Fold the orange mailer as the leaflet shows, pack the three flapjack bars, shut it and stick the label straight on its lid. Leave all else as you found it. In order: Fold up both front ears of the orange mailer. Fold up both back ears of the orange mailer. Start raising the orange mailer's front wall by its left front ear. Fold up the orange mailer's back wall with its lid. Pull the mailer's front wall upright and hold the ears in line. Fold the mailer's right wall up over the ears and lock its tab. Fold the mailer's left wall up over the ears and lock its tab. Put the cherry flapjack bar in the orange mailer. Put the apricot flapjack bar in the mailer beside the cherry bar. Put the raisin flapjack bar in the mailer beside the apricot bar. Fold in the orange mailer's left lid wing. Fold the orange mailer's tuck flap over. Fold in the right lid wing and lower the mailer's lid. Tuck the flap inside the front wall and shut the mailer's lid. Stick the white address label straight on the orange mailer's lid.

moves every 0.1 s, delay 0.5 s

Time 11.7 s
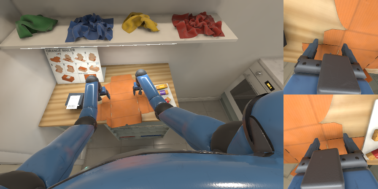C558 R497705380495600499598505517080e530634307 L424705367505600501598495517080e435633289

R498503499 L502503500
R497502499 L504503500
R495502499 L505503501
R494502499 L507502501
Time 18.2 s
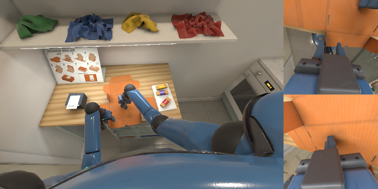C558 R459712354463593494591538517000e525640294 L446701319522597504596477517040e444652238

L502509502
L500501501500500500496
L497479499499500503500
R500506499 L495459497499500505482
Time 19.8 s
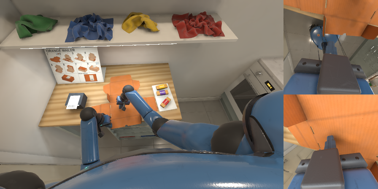C558 R457709349463593493591538517000e526642290 L448692305526596504595474517000e446652228

L500503500
hold
hold
hold
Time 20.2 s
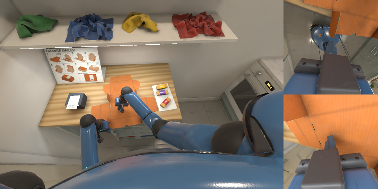C558 R455709345463593493591538517000e526643288 L445703302525597504595474517000e448651221

R499506500 L499502504
R498512500 L498504507
R499515500 L498503508
R500513500 L498499508
R501513499 L498491511
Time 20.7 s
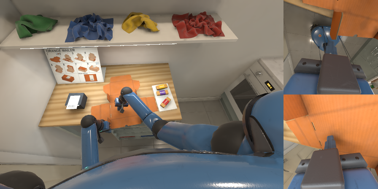C558 R455709345463593493591538517000e526643287 L445704302525597504595474517000e448651221

R501513499 L497484516
L495482521
L494484525
R501513498 L494488529
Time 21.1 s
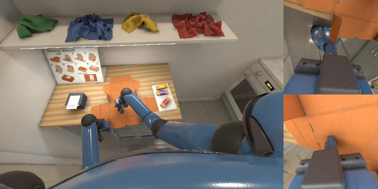C558 R454712346462592493591538517000e525642289 L445706304525597504595474517000e447652224

L494492531
L493498532
L493504532
L493510531
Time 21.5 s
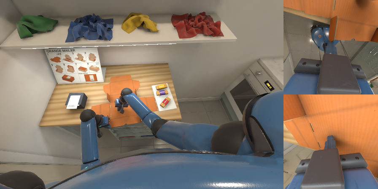C558 R453712347462592494591539517000e524642290 L444700310525597504595474517000e446652231

L494512527
L496501515
L497487508
L496482514502500500500
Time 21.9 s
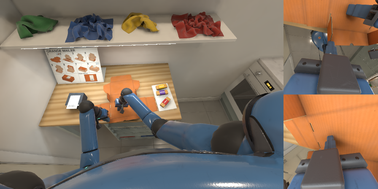C558 R453712347461592494591539517000e524642290 L442694320526597504595474517000e443652242

L495486523503500501500
L493494534504500501500
L492499542506500501500
L490500550507500501500
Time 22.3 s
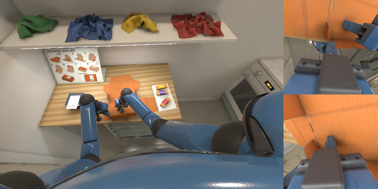C558 R453712346462592494591539517000e524642289 L440695329525597504595474517000e441651250

L489501556508500501500
L489501557508500501500
L489502555507500502500
L490505550506500502500
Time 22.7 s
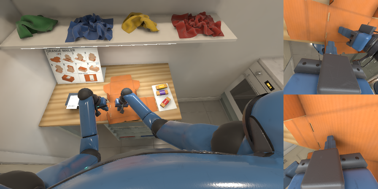C558 R454712347462592494591539517000e524642290 L438688339524597509595475516000e440649258

L491509544505500501500
L492516535504500500500
L494523527503499500500
L496532517
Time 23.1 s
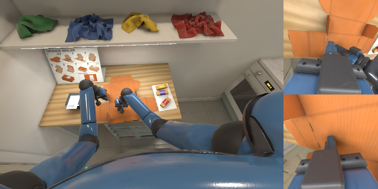C558 R454712346462592494591539517000e525642289 L434689361523595519596474513000e437644273

L498535508
L500520495502500501500
L502499484504500501500
L503487479505500501500
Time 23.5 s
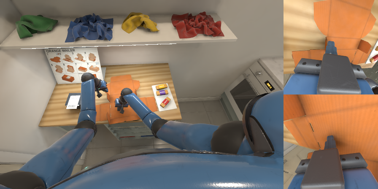C558 R454712346462592494591539517000e525642289 L431692379522594526596475511000e434635286

L504487475505500501500
L504490473505500501500
L505494471504501500500
L505499469504501500500
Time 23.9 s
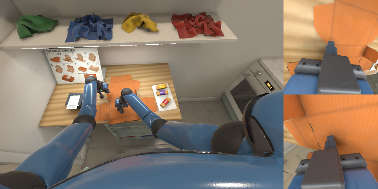C558 R454712346462592493591539517000e525642289 L430703382521594528596475511000e434633289

L505504469504500501500
L505509469504500501500
R502509498 L505513472504500501500
R506492498 L503513481
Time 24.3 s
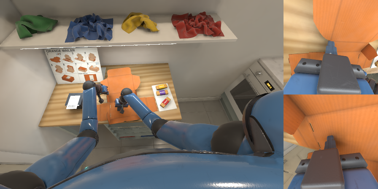C558 R454712346462592493591539517000e524642289 L432695374518590539597476509000e437643274

R512473497499500498500 L501510491
R521463497501500497500
R532465493503500496500
R541473488505501493500
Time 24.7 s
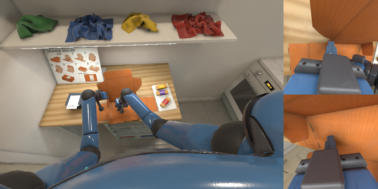C558 R453712347462592494591539517000e524642290 L434693362517586548597477506000e440649257

R545480485506501489500
R548482484507501487500
R549483484508501486500
R548487487505501485500
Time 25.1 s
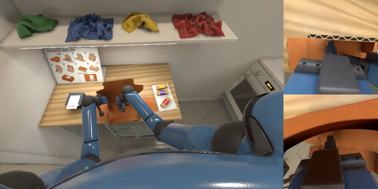C558 R459702344464593494592536517000e529645285 L435694356517585550597477506000e442651249

R545491491502501485500
R531495495500501489500
R516498497
R506499500500500497500
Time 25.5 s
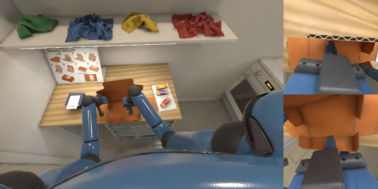C558 R478692339477597503596522519000e538650274 L435694357517585550597478506000e442651250

hold
R500501500
hold
R500502502499500500500
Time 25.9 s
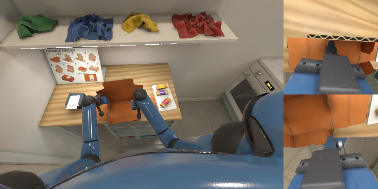C558 R496687334496600508598503518000e543651267 L435694357517585550597478506000e442651250

R499507506495501499500
R498513511492502499500
R497513515494501499500
R497510517
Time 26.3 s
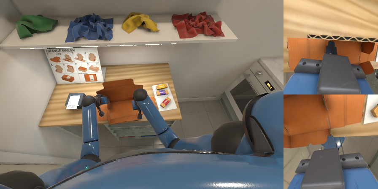C558 R497687334498600509598500518000e543651267 L435694357517585550597478506000e442651250

R497511517
R497513518499500500500
R497514518
R497515517
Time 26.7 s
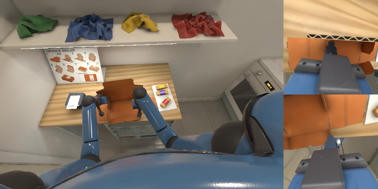C558 R497690336499600502599500517000e541651271 L435694357517585550597478506000e442651250

R497517516
R498518514
R499514508
L501505498499501500520
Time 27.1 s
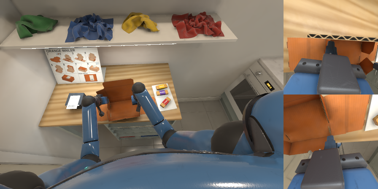C558 R496693344499600500599501517000e537649278 L435694357517585550597478506000e442651250

R501506499 L501500495
R500505500 L502494490496500500534
L504493483483498505500
L505497477470497510500
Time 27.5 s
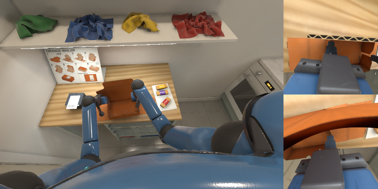C558 R494697352499600500599501516000e535647284 L435694357517585550597478506000e442651250

R501505500 L504503477466497511500
L503511480469497510500
L502522488481498506500
L501530496493499502466
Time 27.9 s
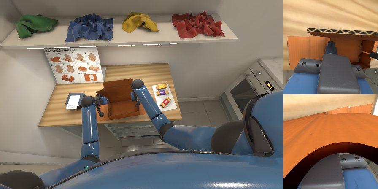C558 R494698353500600500599500516000e534646284 L436693354517586548597478506006e442651249

L500526499
L500518500
L500510501
R501504500
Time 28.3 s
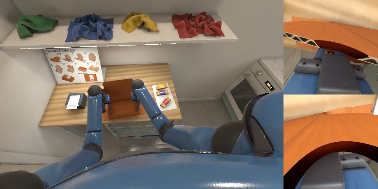C558 R494698353499600500599501517000e534646284 L437694344502600506599497516034e443648262

R501496501 L500506501
R503488502 L500506500
R509485506500500503500 L499509500
R517489508499500506500 L499512500
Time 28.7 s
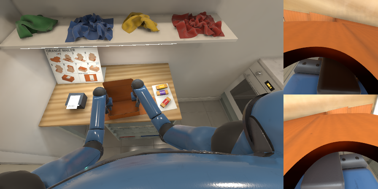C558 R494698353499600500599501517000e535646285 L438705343500600500599500517010e443647264

R525494510498500508500
R530498513498500509500 L500512500
R536501516498500510500
R540502516498500512500
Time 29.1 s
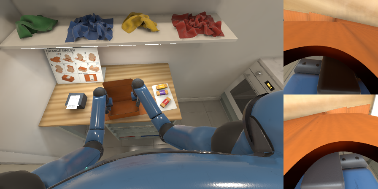C558 R495696353499600500599501516000e534646285 L437705343500600500599500517002e443647264

R542509514497500513500
R542517512497500513500
R539521510498500512500
R534522509499500510500
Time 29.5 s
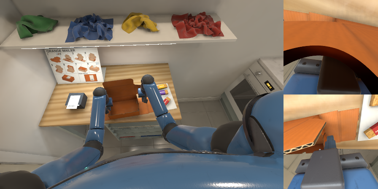C558 R505692357488599498598512516000e540647286 L437705344500600501599500517002e443647265

R523516506499500506500
R511508504499500503500
R503503503
R500502502
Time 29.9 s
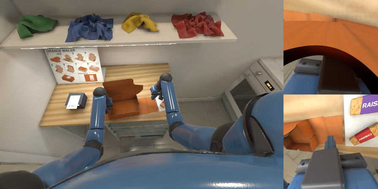C558 R523696362469595494593532516000e548647287 L437705344500600501599500517002e443647265

hold
hold
hold
hold
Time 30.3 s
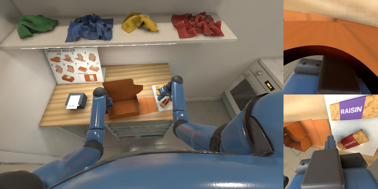C558 R534702364458590493589543515000e553646289 L437705344500600501599500517002e443647264

R499501503
R498502504
R498502504
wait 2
R499503502 L499512500499500499500
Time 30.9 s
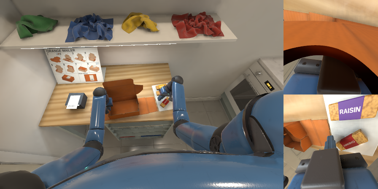C558 R535702364458591493589542515000e553646290 L437705344500600501599500517002e443647265

R497509502 L498512500500500492500
R493516502 L497512499501500486500
R486516501 L497512499502500486500
R480513499 L498513500501500489500
R482508499 L500512500500500494500
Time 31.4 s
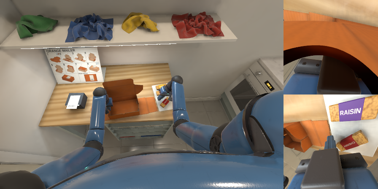C558 R534702365458591493589542515000e553646290 L437705344500600501599500517002e443647265

R489502500
R494493501 L502512500499500503500
R497486502 L503512500498500507500
R494481502502500501500 L503512500498500508500
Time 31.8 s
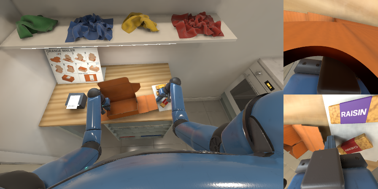C558 R531707365458591493589542515000e552646290 L436705344514599503598485516002e440647264

R488479501506500501510 L502512500498500508500
R480479500511499501508 L502512500498500508500
R474479500514500500520 L502512500498500507500
R472479501516502494500 L501512500499500505500
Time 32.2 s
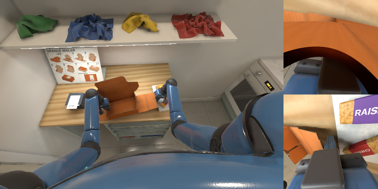C558 R526708364458591493589542515000e550647289 L436705344517598503597482516002e440647264

R471479501518503488535 L500512500499500504500
R467479503521504486500
R466481504524506486540
R467487502525507488527 L499514499
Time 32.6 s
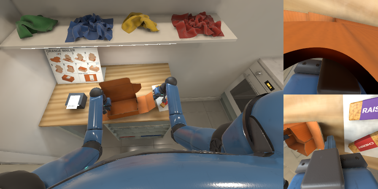C558 R521698363457590502589542520000e549648283 L437705344506600501598494517003e442647264

R468489502524505491500
R470496502521505496500
R471507502516505501500
R477519502511505503500
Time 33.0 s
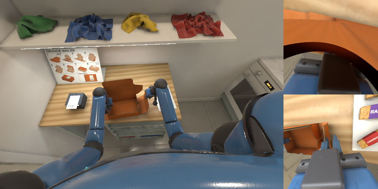C558 R509689362474594523595521523025e545651274 L437704344500600501599500517003e442647265

R482522500
R490527500
R496533502501501500493
R499543501500501498500
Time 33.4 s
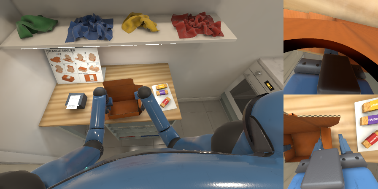C558 R496683361490587548598500521052e543651269 L437705345500600501599500516003e443647265

R499555501499501498474
R497553500
R496503506499500500500 L497504505 B500500500
R495502506498500501500 L496504505499500500500
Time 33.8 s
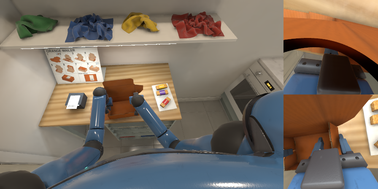C558 R489691361490582557599500517054e544652266 L437705344500600501599500516003e443647265

R494506505498499504512
hold
hold
hold
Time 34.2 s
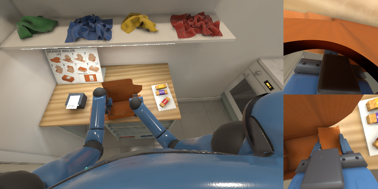C558 R490696362498580560599492514054e542652267 L436705345500600501599500517003e441647266

hold
hold
R499500499499499502490
R502494497
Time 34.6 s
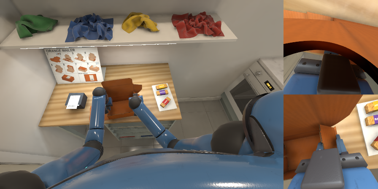C558 R491694362500580560599491513038e543651266 L437705344500600501599500517003e443647265

R509485494497500502492
R517476494496499503500
R525476499492496506500
R530480505487494509494
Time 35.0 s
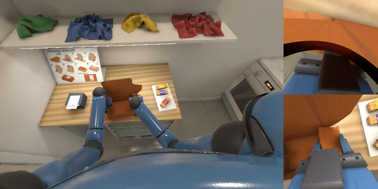C558 R491695362498580560599492513055e543651266 L437705344500600501599500517003e443647264

R533485510483493512500
R535488512482493513481
R535492509483494511500
R533497506484496508477
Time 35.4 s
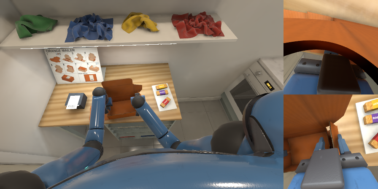C558 R495688359495582557599496515045e546652263 L437705344500600501599500517003e443647264

R531503504484497507500
R528509504485497506493
R525517503486498505500
R522524502487499504493
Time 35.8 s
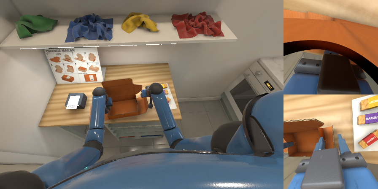C558 R509681362475590536596517523038e547651268 L437705344500600501599500517003e443647264

R520528501488499504500
R517528501488499504500
R511520501492499502500
R506510501496500501500
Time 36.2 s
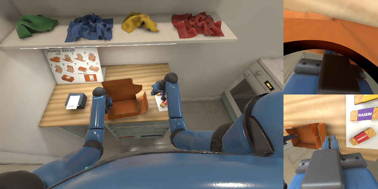C558 R523682364463592513591534523007e549649280 L437705344500600501599500517003e443647264

R502504501
R500501501
hold
hold
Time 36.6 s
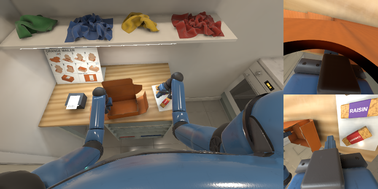C558 R531693364456590494588544517000e553646288 L437705344500600501599500517003e443647264

hold
hold
R500500500
hold
